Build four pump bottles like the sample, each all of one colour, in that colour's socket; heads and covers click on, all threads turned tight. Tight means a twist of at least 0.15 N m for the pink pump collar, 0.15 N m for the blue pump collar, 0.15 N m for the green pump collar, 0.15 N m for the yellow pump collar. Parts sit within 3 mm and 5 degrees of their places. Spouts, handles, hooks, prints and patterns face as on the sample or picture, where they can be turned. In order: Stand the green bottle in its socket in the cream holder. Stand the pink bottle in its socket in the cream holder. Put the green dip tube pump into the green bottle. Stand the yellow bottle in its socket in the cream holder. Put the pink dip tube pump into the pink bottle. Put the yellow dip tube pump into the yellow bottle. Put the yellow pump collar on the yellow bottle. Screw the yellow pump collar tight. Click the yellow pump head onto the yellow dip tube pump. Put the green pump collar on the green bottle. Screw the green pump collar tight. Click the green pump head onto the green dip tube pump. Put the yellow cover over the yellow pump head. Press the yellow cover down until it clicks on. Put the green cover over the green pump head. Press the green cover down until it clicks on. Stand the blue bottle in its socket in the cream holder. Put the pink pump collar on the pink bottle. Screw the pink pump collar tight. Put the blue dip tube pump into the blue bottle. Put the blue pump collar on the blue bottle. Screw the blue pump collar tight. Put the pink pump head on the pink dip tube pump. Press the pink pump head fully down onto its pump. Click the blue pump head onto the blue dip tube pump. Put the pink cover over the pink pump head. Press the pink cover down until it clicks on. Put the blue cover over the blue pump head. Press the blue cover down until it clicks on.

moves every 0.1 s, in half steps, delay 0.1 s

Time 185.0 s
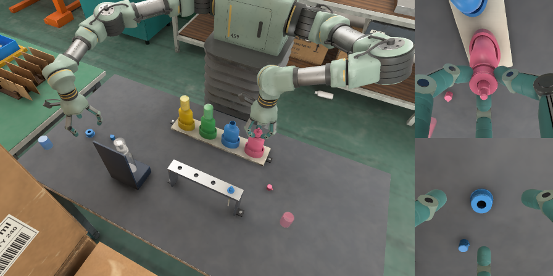C552 R382700424500600500538500593090t500447647i546526647m454527647e415624485 L548682400499600500525500597024t500520646i518489647m484491646e613596387

L502498501500532500500i482516489
hold
Lt500484493i484518489m521506489
hold
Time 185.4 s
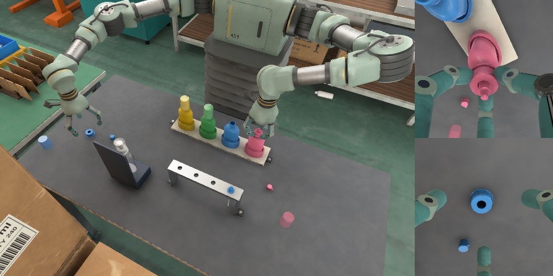C552 R382700424500600500538500593090t500447647i546526647m454527647e415624485 L548682400500600501544500590024t500521646i516488646m483493646e612595387

L504498501498508499500
L504498501498544499500
L503498502500578500500i485518489m522506489
L502498501499572502500
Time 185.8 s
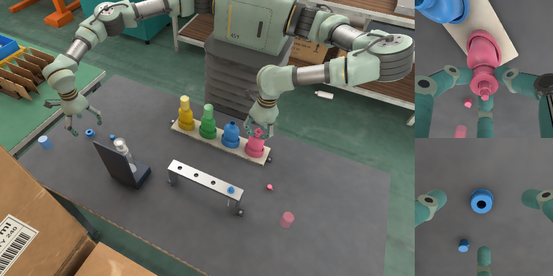C552 R382700424500600500538500593090t500447647i546526647m454527647e415624485 L548682400500600500555500583024t500521646i516488646m483493646e612594387

L502498501499544502500i487520489m523504488
hold
Li487523488m523500489
hold
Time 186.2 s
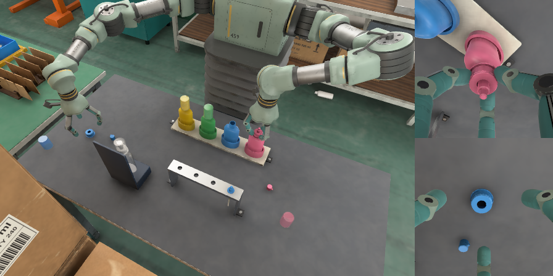C552 R382700424500600500538500593090t500447647i546526647m454527647e415624485 L548682400500600500575500566024t500521646i516486646m483495645e611593388

Li487525488m523499489
hold
L500498503500524500500
L500498503500564500500m524497489
L502498504500580500500
L502498504500560500500
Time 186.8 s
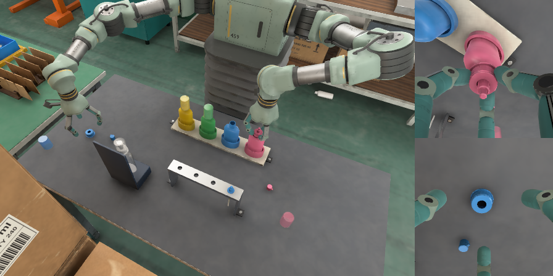C552 R382700424500600500538500593090t500447647i546526647m454527647e415624485 L548682399499600500582501557024t500521646i516485647m483495645e611593388

Lt499484492i489528487m523495490
Lt499483492m520500491
hold
Lt499483492m518502492
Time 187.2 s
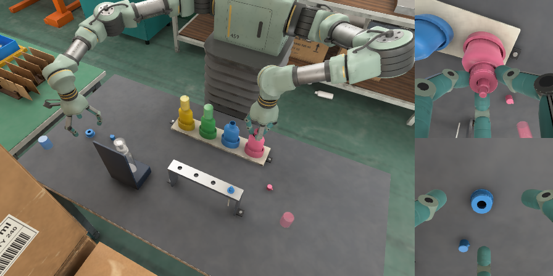C552 R382700424500600500538500593090t500447647i546526647m454527647e415624485 L548682399499600500594501535024t500522647i514483646m487490645e611592388

L504498505501504498500t500491496i491511494m509502496
L502500504t500499500i499500500m501500500
L502500504t500501500i502499500m499499500
Lt500503500i503500500m498498500
L503496502t500504500i504499500m497497500
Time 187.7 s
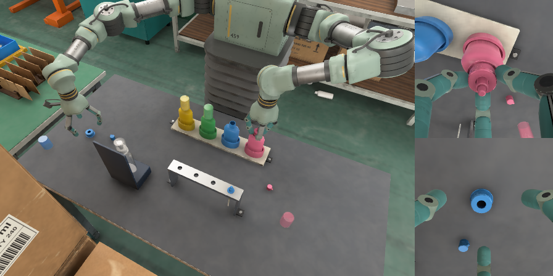C552 R382699424500600500538500593090t500447647i546526647m454527647e415624485 L548682400500600500594500534026t500523647i514482647m486490645e611592388

L502494501t500508500i509498500m492495501
L502486501t500515499i516496500m483492501
L502476501t500517499i519496500m480490501
L501456498499496502500
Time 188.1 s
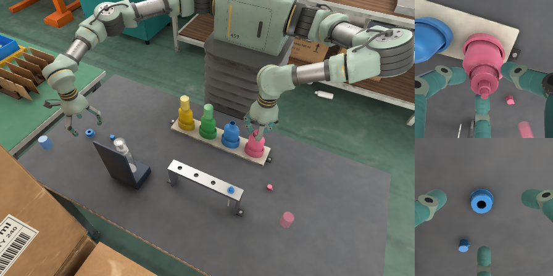C552 R382700424500600500538500593090t500447647i546526647m454527647e415624485 L548682400500600501594500533044t500533647i524480647m478485646e611591388

L499434492499488502500t500505500i508499500
L488426472500472500500m496499500
L476434445500456500500
L460456412500438500500
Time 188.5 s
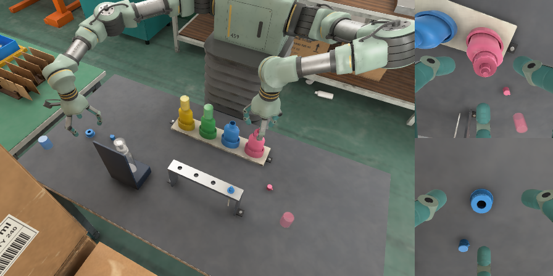C552 R382700424500600500538500593090t500447647i546526647m454527647e415624485 L548673398499600500592501540071t500544646i537478647m463478646e613586390

L446478384500420500500
L436496364500406500500
L434504356500398500500
L436506357500398500500
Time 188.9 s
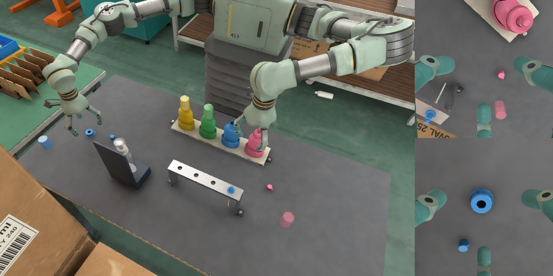C552 R382700424500600500538500593090t500447647i546526647m454527647e415624485 L539667380500600501566500575071t500544646i538478647m462478646e606586389

L437504363497404500500
L443504377497418500500
L452504396497436500500
L466504421497456500500
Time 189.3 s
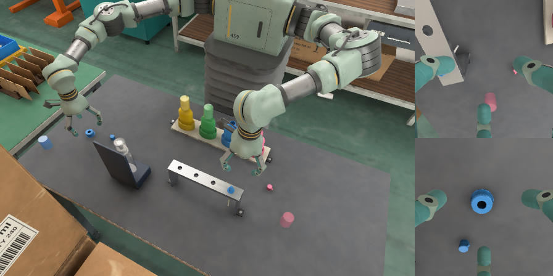C552 R382700424500600500538500593090t500447647i546526647m454527647e415624485 L527669356500600501514499599071t500544646i538478647m462478646e589592387

L477502446497472500500
L488498472
L498498489499494502500
hold
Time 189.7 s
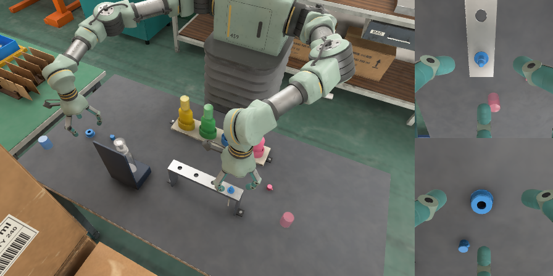C552 R382700424500600500538500593090t500447647i546526647m454527647e415624485 L521669344500600501493499600071t500544646i538478647m462478646e578598387

hold
L503498502
hold
L502506501t500492500i493504500m507504500
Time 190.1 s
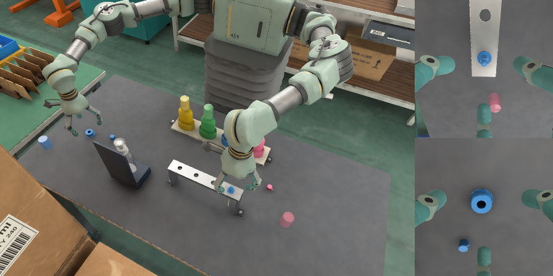C552 R382700424500600500538500593090t500447647i546526647m454527647e415624485 L521669344499600500492500600071t500544646i538478647m462478646e578598387

L500518503t500488500i490506500m510506500
L499534504t500488500i490506500m510506500
L501546506t500488500i489506500m510506500
L501548506t500489500i489506500m510505500
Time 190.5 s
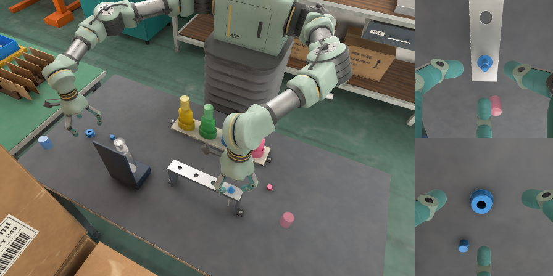C552 R382700424500600500538500593090t500447647i546526647m454527647e415624485 L521673344499600500492500600048t500531646i528483647m472484646e577599386

L502540504t500488500i489506500m510505500
R503496502 L502528504t500488500i489507500m510506500
L503514502t500490500i491506500m510506500
L503506502t500497499i495503498m504503499
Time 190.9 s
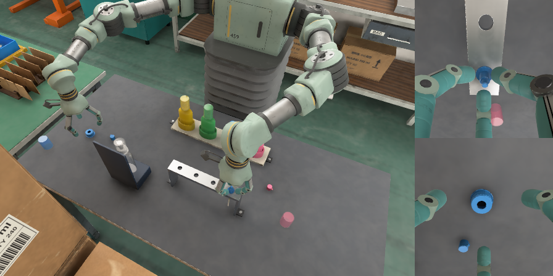C552 R382700424500600500538500593090t500447647i546526647m454527647e415624485 L520680344499600500492500600019t500516647i515491647m484490647e577604385

L503502502t500498500i497502499m502501500
Lt500498500i497502499m502501499
L503498502t500495498i493504497m506503497
L503490502t500494497i492504496m507504496
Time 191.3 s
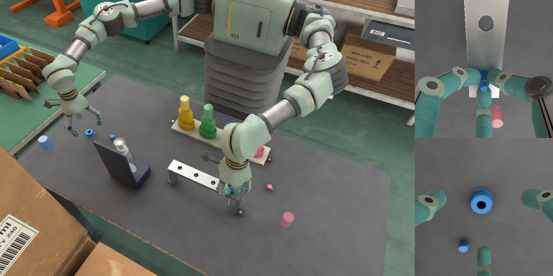C552 R382700424500600500538500593090t500447647i546526647m454527647e415624485 L520681344499600500492500600010t500513647i511494646m488493646e577605385

L503478502t500496498i495503497m505503498
L503456502t500496498i494504497m505503498
L505430504
L505402504
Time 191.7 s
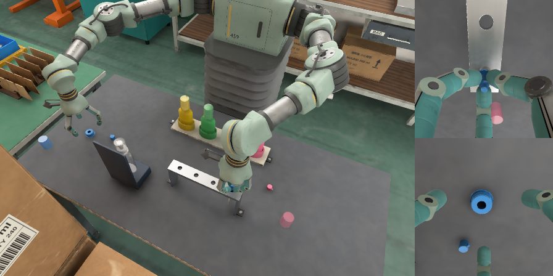C552 R382700424500600500538500593090t500447647i546526647m454527647e415624485 L520677344499600500492500600008t500512646i510494646m489494646e577603386

L503380502
L503376502
L504388505
L506410522
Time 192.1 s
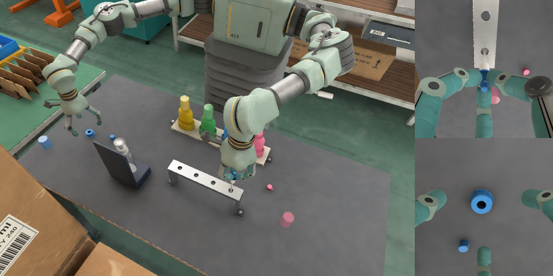C552 R382700424500600500538500593090t500447647i546526647m454527647e415624485 L520657344499600500492500600008t500512646i510494646m489494646e577593388

L509432546e511446518
L513454581e538444515
L515468615e555444516
L515480639e562456513
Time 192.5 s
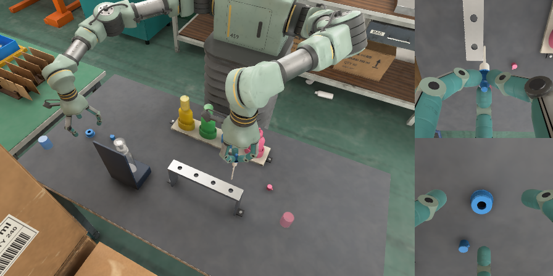C552 R382700424500600500538500593090t500447647i546526647m454527647e415624485 L521646353499600500492500600008t500512646i510494646m489494646e580582392

L516484652t500495498m506504497
L515490657t500494497i493505496m507504496
L516490658t500493497i492505495m508505496
L514492654i491505495
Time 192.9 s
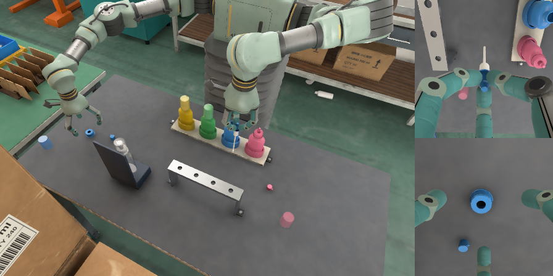C552 R382700424500600500538500593090t500447647i546526647m454527647e415624485 L524644378499600499492501600008t500512646i510495646m489494645e592574394

L515494647
L515500629m508505495
L513508608
L511516577
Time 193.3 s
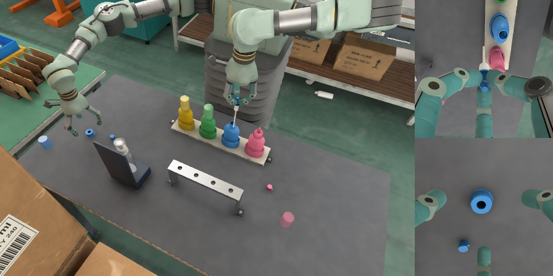C552 R382700424500600500538500593090t500447647i546526647m454527647e415624485 L526643403499600499492501600007t500512646i510495646m489494645e595570397

L506522546t500496498i495503497m504503498
L504518522
L503510510
Lm505503497
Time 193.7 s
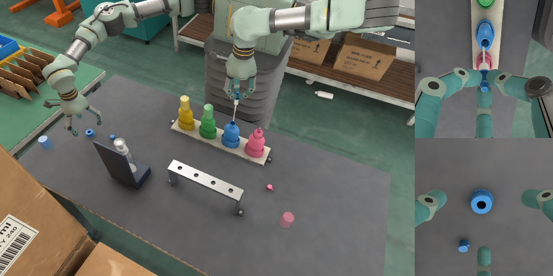C552 R382700424500600500538500593090t500447647i546526647m454527647e415624485 L526647411500600500492500600008t500512646i510495646m489494646e594570397

hold
hold
L502508504
L501518506
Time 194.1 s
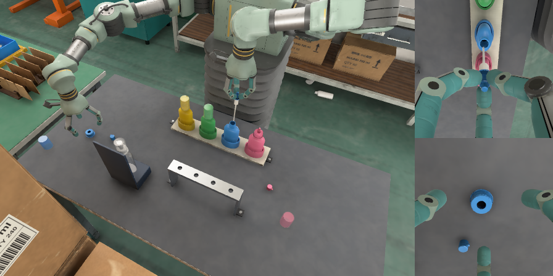C552 R382700424500600500538500593090t500447647i546526647m454527647e415624485 L527647411499600500492500600008t500512646i510495646m489494645e594571397

L501536506e484516491
L502552504
L502574504
L502588501
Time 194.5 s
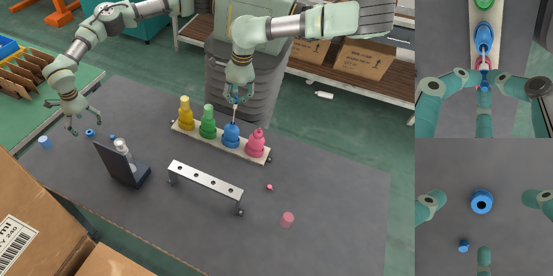C552 R382700424500600500538500593090t500447647i546526647m454527647e415624485 L526654412500600500492500600008t500512646i510495646m489494645e592573395

L502592501
L502584501
L502572501
L503562502
